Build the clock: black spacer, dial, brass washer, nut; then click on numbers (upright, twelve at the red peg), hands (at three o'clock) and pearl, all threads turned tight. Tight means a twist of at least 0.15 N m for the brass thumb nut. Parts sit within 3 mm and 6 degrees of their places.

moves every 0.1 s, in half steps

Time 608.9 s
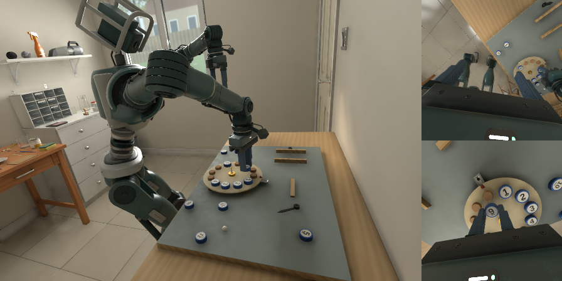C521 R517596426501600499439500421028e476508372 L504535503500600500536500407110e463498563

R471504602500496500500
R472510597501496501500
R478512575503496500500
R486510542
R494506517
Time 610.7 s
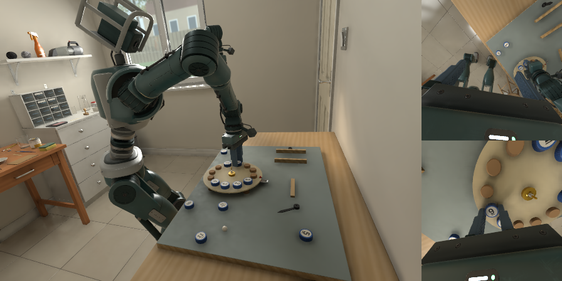C521 R512603446500600500442500419028e494500391 L504535503500600500537500407110e463498563

R500520500500500500500
R500522500
hold
hold
R499510499
R499502499501500501510
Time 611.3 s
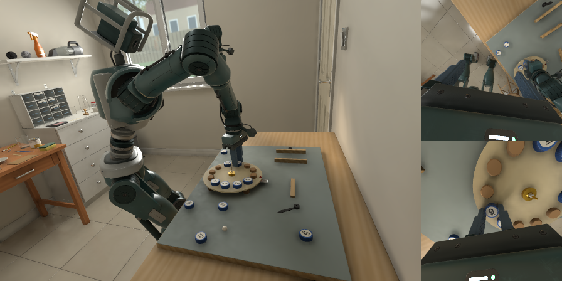C521 R512603446501600499442500418028e494500391 L504536503500600500537500407110e463499563

R499500499
R500498500
hold
R500494500
R500474500
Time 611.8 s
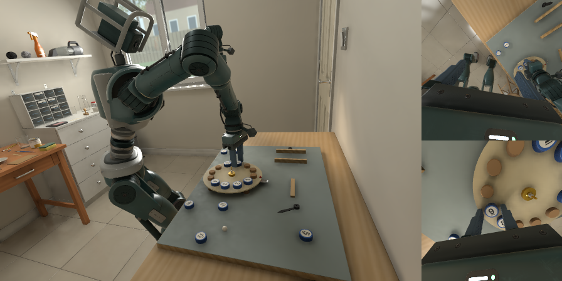C521 R512602446500600499442500418038e494499391 L504535503500600500537500407110e463498563

R499452493
R490450467500498500500
R482462445500496500500
R479480442501494501500
R483494449e445546442
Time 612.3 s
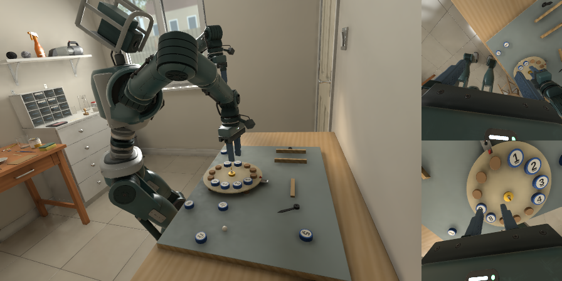C521 R509592436500600500444500417038e480501377 L504535503500600500536500407110e463498563

R486502455499496501500e448554444
R486502455497494500500e449548454
R485500456500494500500e452518469
R486500457500496500500e463470488
R488500456499496501500e475432505
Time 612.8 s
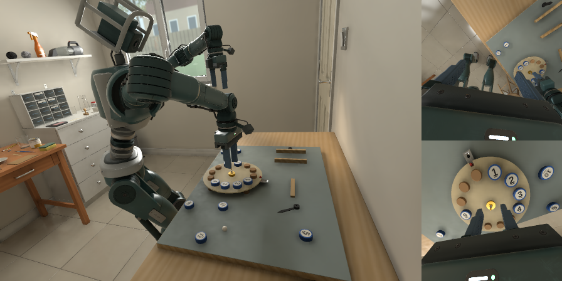C521 R506592424500600500448501415038e468507367 L504535503500600500537500407110e463498563

R486500452499496501500e476426513
R485500445499496499500
R479504425499494499500
R472514409500492500500
R471532402500492500500
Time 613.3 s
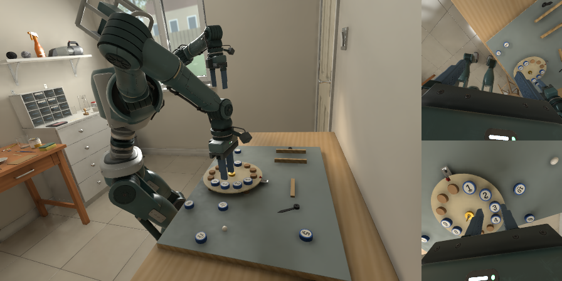C521 R501593407500600500453500412038e458489370 L504535503500600500536500407110e463498563

R472542409499492501500
R477538425499492501500
R483526446
R492514472
R497508489
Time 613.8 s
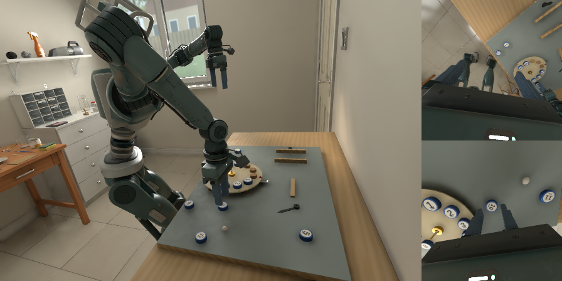C521 R496602390500600500457500410038e455487370 L504535503500600500537500407110e463498563

R499504499
R499500501500498500500
hold
R500500500
hold
hold
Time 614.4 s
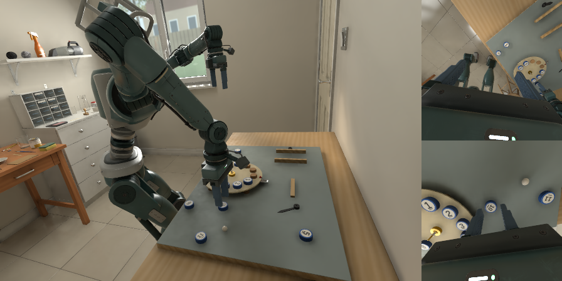C521 R496602389500600500458500409038e455487369 L504535503500600500537500407110e463498563

R499514504
R499528507500502500500
R500530506
R501524501
R500514500
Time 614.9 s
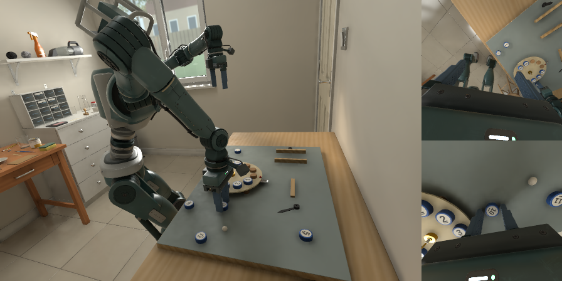C521 R496608390500600500457500410038e458491368 L504535503500600500537500407110e463498563

R499506499
R500502500
hold
hold
R500500500500500500462
hold
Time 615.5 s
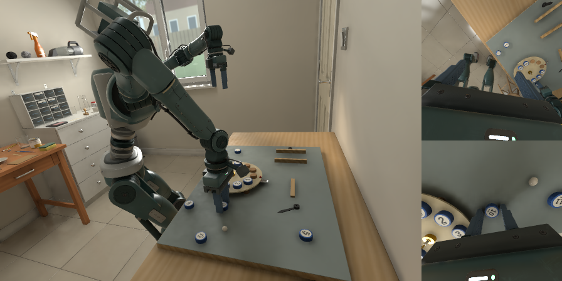C521 R496608390500600500457500410036e458492368 L504535503500600500537500407110e463498563

hold
hold
hold
hold
R501478501500498500500
R503456506500492500500
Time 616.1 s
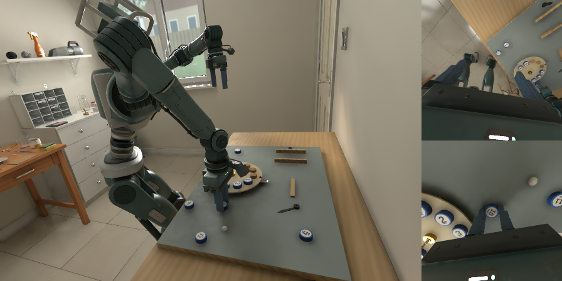C521 R496607390500600500458500409029e458491368 L504536503500600500537500407110e463498563

R514442526500464500500
R524440547500434503500
R532450564500410503500
R538462575501396501500
R539480579500392500500
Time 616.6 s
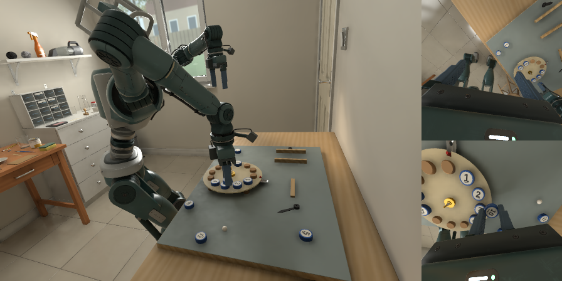C521 R502593404499600500520500402029e457490369 L504535503500600500537500407110e463498563

R539496577500392500500
R536502571501400501500
R533502568503408500500
R528502560503420500500
R522502545500436500500
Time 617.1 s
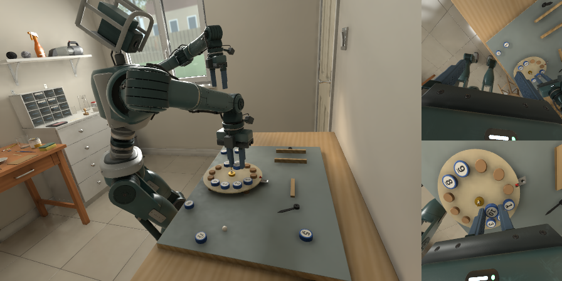C521 R511592422500600500589500454029e467518365 L504535503500600500537500407110e463498563

R518500535500448500500
R518500535500450500500
R518502541500444500500
R525514554500428500500e544564547
R529526561500418500500
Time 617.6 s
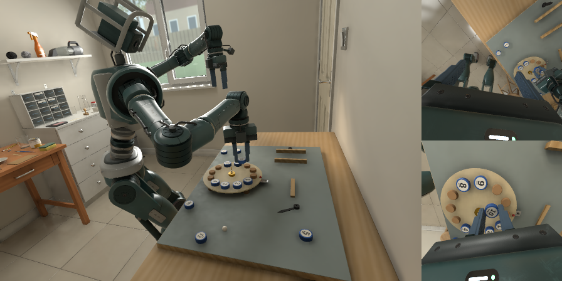C521 R517594433500600500600500507029e474550373 L504535503500600500537500407110e463499563

R524528550500434500500
R513524530500458500500
R506518511
R501510504501494499500
R500504500
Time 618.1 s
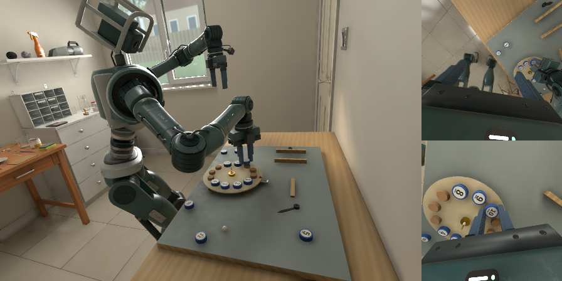C521 R520599440500600500591500541029e479556380 L504535503500600500536500407110e463499563

hold
hold
hold
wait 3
R501502493500504500500
R503504489500508500500
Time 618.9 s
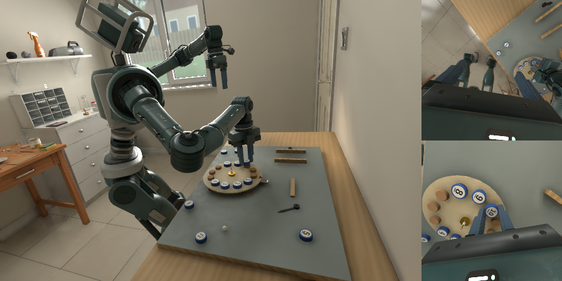C521 R521599439500600500592500539029e478556379 L504535503500600500537500407110e463499563

R503512492
R501522499
R500522500
R500518500
R500520500
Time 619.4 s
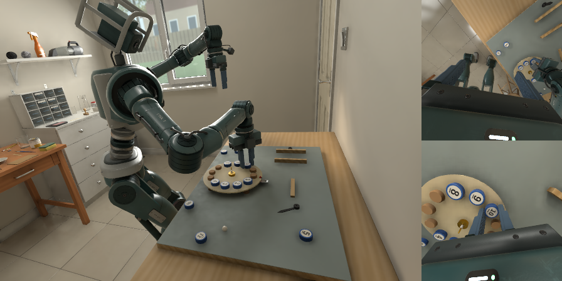C521 R521602439501600500593499538029e477556378 L504535503500600500537500407110e463499563

R500524500
R499524499
R499524499
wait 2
R499512499
R499504499499500501510
R499500499
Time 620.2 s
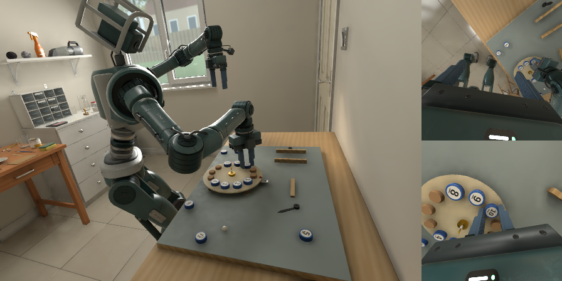C521 R521603439500600500593500538033e477556378 L504536503500600500537500407110e463499563

hold
hold
R500494500
R500474500
R497452494
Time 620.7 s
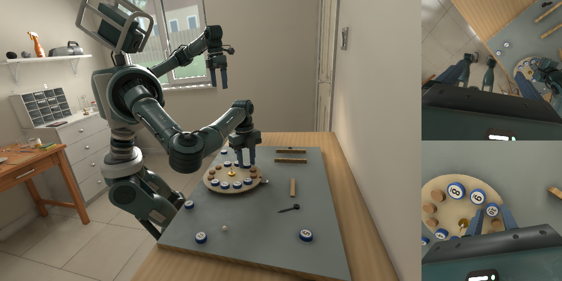C521 R521601439500600500593500538039e478556378 L504535503500600500537500407110e463499563

R485450467500504500500
R472462443501510501500
R467480435501510501500
R468494439500510500500
R469500443499508501500
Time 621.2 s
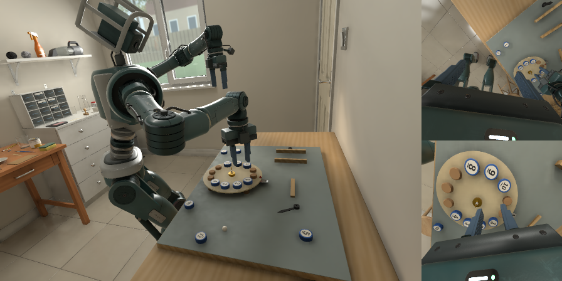C521 R514592426500600500595500531039e469534366 L504535503500600500536500407110e463499563

R467498438500508500500e466318488
R462498425500512500500
R460496413500514500500
R455498409500514500500
R453498406501514499500
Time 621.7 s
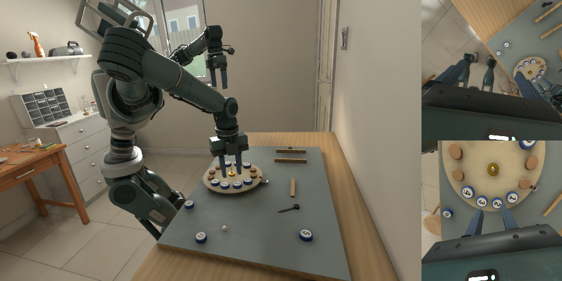C521 R504592406500600500598500522039e457493367 L504536503500600500537500407110e463498564

R451498405500514500500
R450502406500514500500
R450506406500514500500
R450518406499514501500
R448534405499514501500
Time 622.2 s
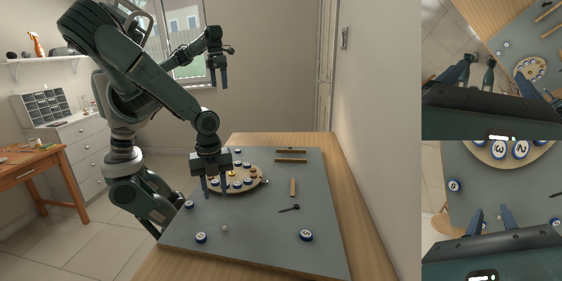C521 R490594381500600500600500508039e442482370 L504535503500600500537500407110e463498563

R451542411499514501500
R455536418499512501500
R464524435499510501500
R478514460
R490508482500502500500
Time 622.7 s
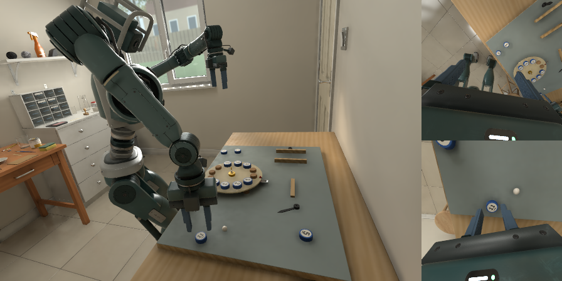C521 R480602362500600500600500498039e438485368 L504535503500600500537500407110e463498564

hold
R499500499
hold
hold
hold
R501514501
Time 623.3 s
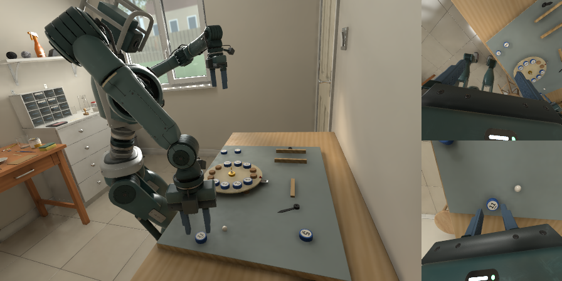C521 R480602361500600500600500498039e438485367 L504535503500600500537500407110e463498563

R503528503
R503530503
R503522500
R500514500
hold
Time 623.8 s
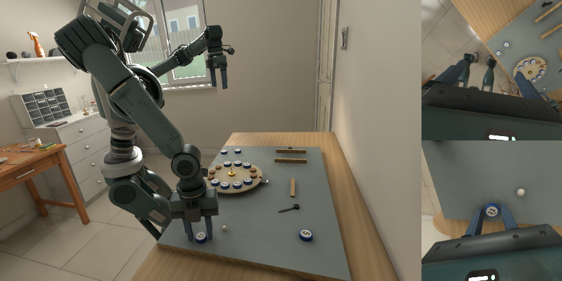C521 R480608361500600500600500498039e442489366 L504535503500600500536500407110e463498563

R500502500
R500500500500500500461
hold
R500500500
hold
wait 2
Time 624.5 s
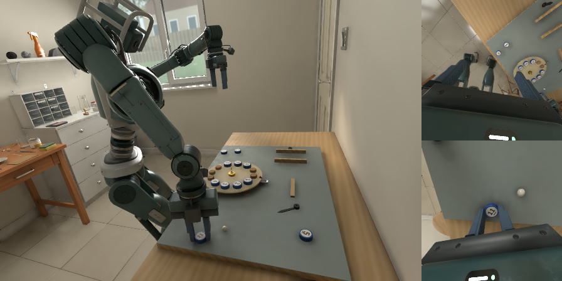C521 R480608361500600500600500498029e442489366 L504535503500600500537500407110e463498563

R500480500
R501458504500504500500
R513444521499522499500
R527446538499546499500
R539466560500570500500
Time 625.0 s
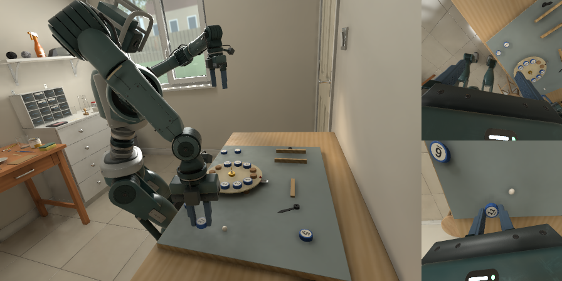C521 R483598365500600499598499481029e440482370 L504535503500600500537500407110e463498563

R550488574501586499500
R556500582501594499500e580484530
R556502585501598499500
R557500587501600499500
R559498588500602497500
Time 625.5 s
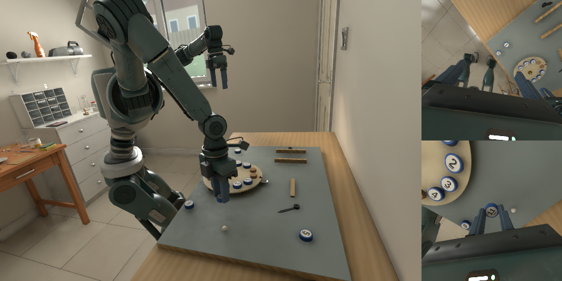C521 R497597387500600499551500414029e460477378 L504535503500600500537500407110e463498563

R562500588500606497500e589486567
R563500592500608497500e590486583
R566498595501612499500e586488595
R564498597503612497500e574492601
R564500594501610496500e562500591
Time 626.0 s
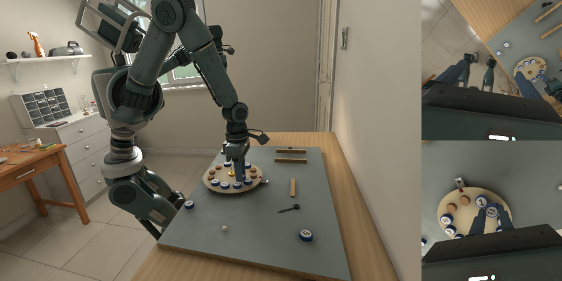C521 R513597412500600499454499411029e483474402 L504535503500600500537500407110e463499563

R559504588500602497500e548514560
R552508578501590499500e537524529
R536508554501562499500e524522513
R520506528501534499500e513514504
R507504510501514499500
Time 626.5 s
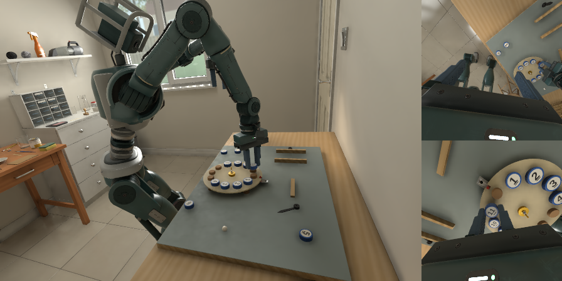C521 R524599429500600499409499459029e492478411 L504536503500600500537500407110e463499563

hold
hold
R501498499500500500500
hold
R500500500
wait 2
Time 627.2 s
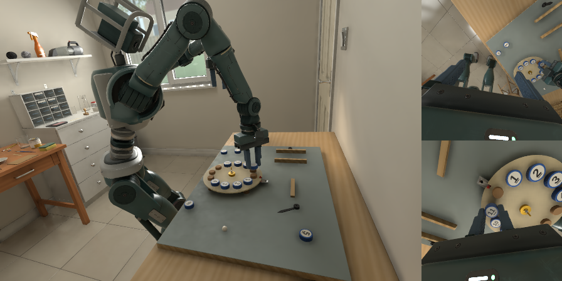C521 R525599430500600500408500461029e492478411 L504535503500600500537500407110e463499563

hold
R497502506
R496504510500498500500e503502500
R496508507e504508496
R499514501e507512493
R500518500e509514494
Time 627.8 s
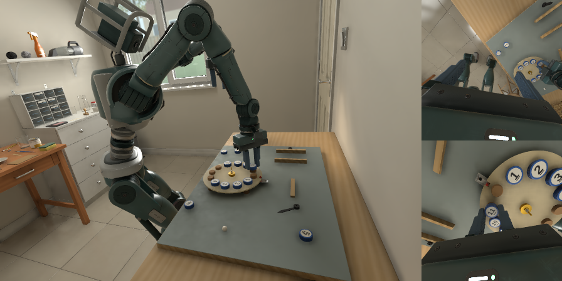C521 R524601431500600500408500460029e493480411 L504535503500600500536500407110e463499563

R500518500e509514494
R500516500e507514493
R500514500e507514493
R500518500e509516494
R499524499e510518496
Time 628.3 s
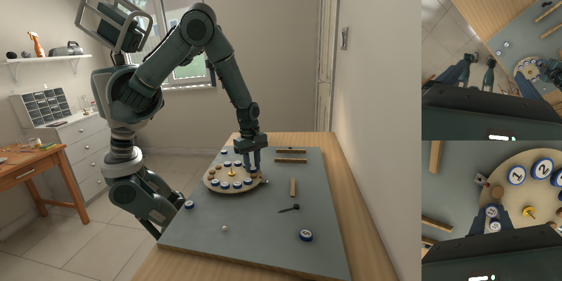C521 R524603431501600499408500460029e495483409 L504535503500600500536500407110e463498563

R499524499
hold
hold
R497512500
R497502500501500501510e496504487
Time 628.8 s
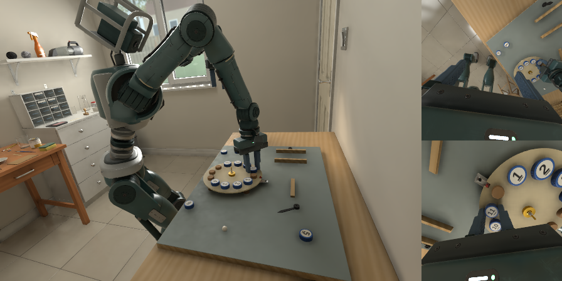C521 R524603431501600499408500460029e495483408 L504536503500600500537500407110e463499564

R497500500
hold
hold
R500494500
R500474500e482494473
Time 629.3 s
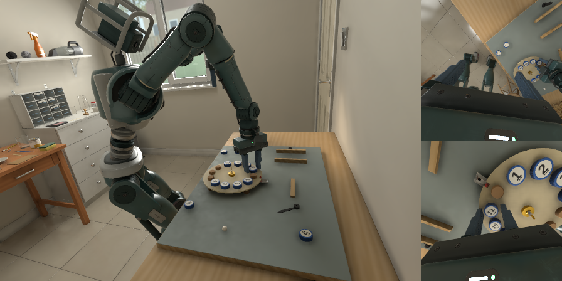C521 R524602431500600500408500460039e494483406 L504535503500600500537500407110e463498563

R500456500e469494452
R500466500e476496464
hold
hold
hold
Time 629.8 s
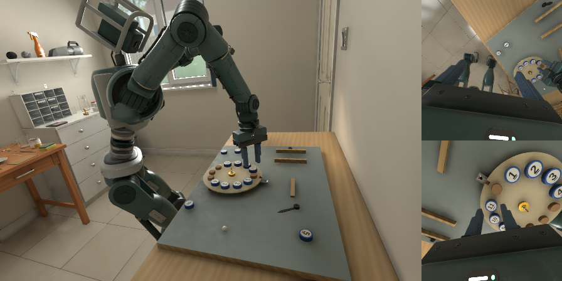C521 R524597431500600500408500460039e490482400 L504535503500600500537500407110e463499563

R500500500
hold
L500500500
R500492500e500492500 L500492500e500492500
R500476500e500476500 L500476500e500476500
R500460500e499462499 L500460500e500462500
R500450500e496454496 L500450500e499454499
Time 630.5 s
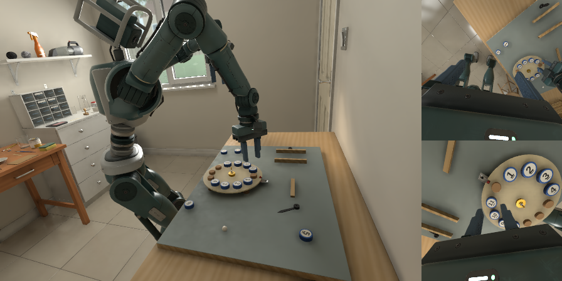C521 R524590431500600500408500460039e489477400 L504529503500600500537500407110e463494563

R500450500e494454497 L500450500e499454499
R500458500e499458499 L500456500e500458500
R500460500e500458500 L500458500e500458500
R500458500e500458500 L500460500e500458500
R500458500e500460500 L500462500e500460500
